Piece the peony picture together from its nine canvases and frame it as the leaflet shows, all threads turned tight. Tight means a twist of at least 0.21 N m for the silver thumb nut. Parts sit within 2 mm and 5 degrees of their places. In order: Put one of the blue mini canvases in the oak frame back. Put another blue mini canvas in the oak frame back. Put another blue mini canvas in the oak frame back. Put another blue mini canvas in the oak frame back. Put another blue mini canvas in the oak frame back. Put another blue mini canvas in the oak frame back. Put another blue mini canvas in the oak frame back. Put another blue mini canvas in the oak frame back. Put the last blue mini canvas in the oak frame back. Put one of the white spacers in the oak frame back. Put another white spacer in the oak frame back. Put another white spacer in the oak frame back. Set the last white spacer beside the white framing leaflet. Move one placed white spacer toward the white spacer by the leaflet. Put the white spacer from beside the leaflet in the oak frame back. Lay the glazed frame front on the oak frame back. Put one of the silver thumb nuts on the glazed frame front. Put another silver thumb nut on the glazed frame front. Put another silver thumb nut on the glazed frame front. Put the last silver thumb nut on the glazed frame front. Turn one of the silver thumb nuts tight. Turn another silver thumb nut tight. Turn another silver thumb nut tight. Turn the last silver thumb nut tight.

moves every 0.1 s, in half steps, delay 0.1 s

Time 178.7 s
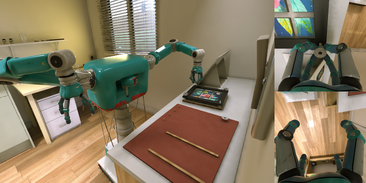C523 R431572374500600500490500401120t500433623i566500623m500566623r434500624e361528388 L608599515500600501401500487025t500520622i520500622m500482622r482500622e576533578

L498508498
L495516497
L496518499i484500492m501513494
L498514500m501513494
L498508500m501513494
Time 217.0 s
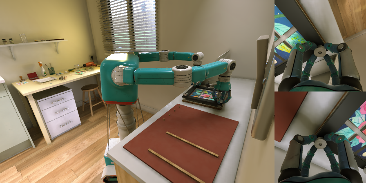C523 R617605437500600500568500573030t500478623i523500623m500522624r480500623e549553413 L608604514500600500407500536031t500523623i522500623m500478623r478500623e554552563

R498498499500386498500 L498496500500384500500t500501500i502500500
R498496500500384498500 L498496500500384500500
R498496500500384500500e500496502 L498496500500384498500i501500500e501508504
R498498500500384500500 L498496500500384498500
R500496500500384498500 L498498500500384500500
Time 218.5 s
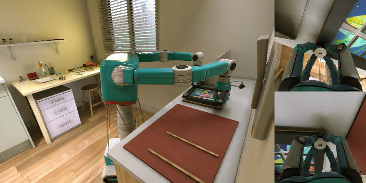C523 R617605437500600500401500484024t500482623i518500623m500519623r481500624e549553413 L608605514500600500552500415025t500519623i519500623m500481623r481500623e554553563

Rt500512494 Lm500511495
R498496499500526500500 L498496500500526500500
R498496499500574500500 L498496500500574500500
R498496499500606500500 L498496500500604500500
R498496499500614500500e502496500 L498496499500614500500
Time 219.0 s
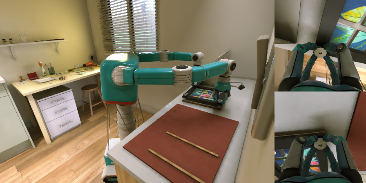C523 R617605437500600500400500500023t500483623i518500623m500519623r482500623e549554413 L608605514500600500538500408024t500519623i519500623m500482623r481500623e554553563

R498496500500614502500 L498496499500616500500
R498496500500616502500 L498496499500616500500
R498496500498616500500 L498496499500616500500
R498496500498616500500 L498496499500616500500
R498496500500618500500e500496502 L498496500500616500500
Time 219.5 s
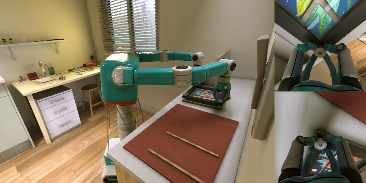C523 R617605437500600500462500593022t500483623i518500623m500519623r482500623e549554413 L608605514500600500428500430024t500519623i519500623m500482623r481500623e555553563

R498496500500616500500 L498496499500616500500
R500496500500616500500t500506497i491500496m500492496r509500496 L498496499500618502500t500496499i495500498m500506498r506500498
R500496498500616500500t500501500i499500500m500499500r500500501 L496496501500616502500t500499500i499500500m500501500r501500500
R500496498500590500500t500499500i501500500m500502500r498500500 L496496501500590500500t500502500i502500500m500499500r499500500
R500496498500544500500t500497500i502500500m500503500r497500500e498494499 L498496500500544500500t500503500i503500500m500498500r497500500
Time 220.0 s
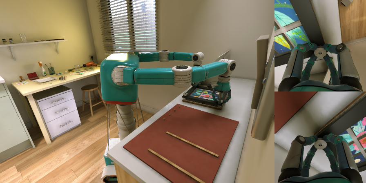C523 R616605437499600500566501575024t500482623i519500623m500520623r481500624e549554413 L607605514499600500405499532025t500519623i519500623m500481623r481500623e554552563

R498496499500486500500t500496499i503500499m500504499r496500499 L498496499500484500500t500505500i504500500m500497500r496500500
R498494500502428500500t500493500i506500500m500506500r494500500 L498496499500428500500i504500500m500496500r496500500
R498496500500394500500i506500499m500504500r495500500 L498496500500396498500
R498496500500384498500i504500500 L498496500500384500500i502500500r498500500
R498496500500386498500t500499500 L500496502500384500500t500501500i502500500m500498500
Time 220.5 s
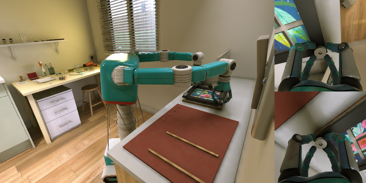C523 R617605437499600500542500591036t500475623i524500623m500525623r476500623e549553413 L607605514500600500400500505034t500524623i524500623m500477623r476500623e554552563

R498496500500384500500e498494500 L500496500500384500500t500501500r499500500
R498496500500384500500 L498496500500384500500t500501500r499500500
R500496500500384498500 L498496500500384500500
R498498499500384500500 L498498500500384500500
R498498500500384500500 L498498500500386498500
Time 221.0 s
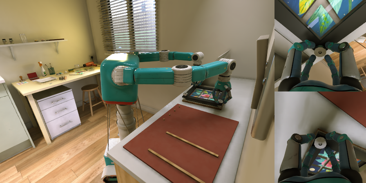C523 R617605437500600500439500579038t500474623i526500623m500526623r474500623e549553413 L607604514500600500450499413037t500525623i525500623m500475623r475500623e554552563

R499498502500386498500t500509500i491500500m500492500r509500500e500500498 L498498500500386498500t500492500i492500500m500506500r509500500
R498498500500384498500t500503499i497500499m500498499r503500499 L498498500500384500500t500489500i489500500r511500500
R498498499500410500500t500506498i491500497m500491497r509500497 L498498500500410500500t500495500i493500500m500506500r505500500
R498498500500458500500t500505500i494500500m500495500r506500500 L498498500500456500500i495500500m500506500r505500500
Rt500504501i497500501m500497501r500500501 Lt500498499i496500499m500503499r504500499
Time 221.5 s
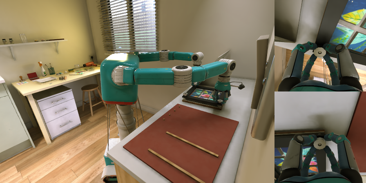C523 R617605437500600500400500495029t500479623i522500623m500522623r478500623e549554413 L607605514500600500542500409026t500519624i520500624m500479624r481500624e555552564

Rt500499500i501500501m500501501r501500500 Lt500492497i491500496m500508496r510500496
R498498500500500500500t500504497i494500497m500494497r508500496 Lt500488495i484500492m500513493r516500492
Rt500508494i488500493m500488493r515500492 Lt500486494i481500490m500517491r519500490
R498498500500526500500t500510494i486500492m500485492r517500491 L498498500500526500500t500487494m500516492
R498498499500572500500t500509495r515500492e500496500 L498498500500574500500
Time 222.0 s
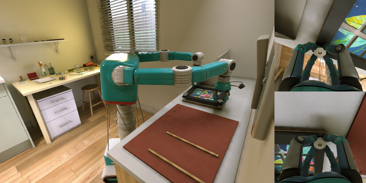C523 R617605437500600500401500484025t500481622i518500622m500519622r480500623e549554413 L607605514500600500552500415023t500518623i519500623m500481623r482500623e555552564

R498496499500604500500t500509496m500487494r515500493 L498498500500606500500t500488494
R498496500500614500500i488500494 L498498500502614500500
R500496500500616500500 L498498500502616500500
R500496500502616500500e500496500 L498498500500614500500
R500496500502616500500 L498498500500614500500
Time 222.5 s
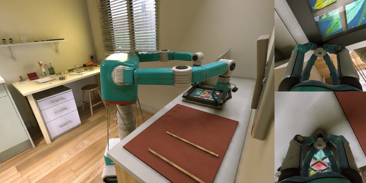C523 R616605437500600500427500568023t500482622i518500622m500519622r481500622e549554413 L607605514500600500464500407023t500517623i518500623m500481623r482500623e554552563

R500496498500616500500 L500498500500616500500
R500498498500616500500 L500500500500616500500
R500498500500616500500 L500500500502616500500
R500498498500616502500t500504498i493500497m500493497r507500497e500496502 L500500500502616500500t500494497i491500496m500508497r509500496
R500498498500616502500t500501500i499500500m500500501r501500500 L500500500500616500500t500501500i499500500m500501500r501500500
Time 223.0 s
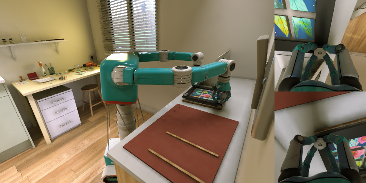C523 R616605438501600500527500596023t500482622i518500622m500519622r481500622e549554413 L607605514500600500401500489023t500517623i518500623m500481623r482500623e554552563

R500498498500590500500t500499500i501500500m500502500r498500500 L498500500500590500500t500501500i501500500m500498500r499500500
R500498498500544500500t500497500i502500500m500503500r497500500 L498500499500544500500t500502500i502500500m500497500r497500500
R500498500500486500500t500497500i502500500r497500500 L498498499500486500500t500503500i503500500m500496500r496500500
R498496500500428500500m500502500r497500500 L500496500500428500500t500507500i506500500m500494500r493500500
R498494500500394500500i501500499m500501500 L498494500500394500500m500496500
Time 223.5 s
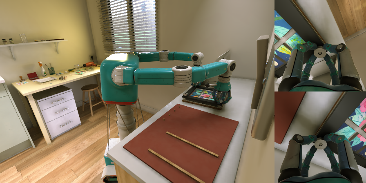C523 R617606437500600500574500567029t500479622i521500622m500521622r479500622e549554413 L607605514500600500410500543028t500520623i521500623m500478623r479500624e555552563

R498494500500386498500i501500499e502494501 L498494499500386500500t500504500
R498496500500384498500r499500500 L498496500500386500500t500501500r499500500e500506498
R498496500500384500500t500498501i502500501m500502501r498500501 L498496500500384498500
R498498500500384500500t500497501i503500502 L498498500500384498500
R498496500500384500500m500502501 L500496500500384500500
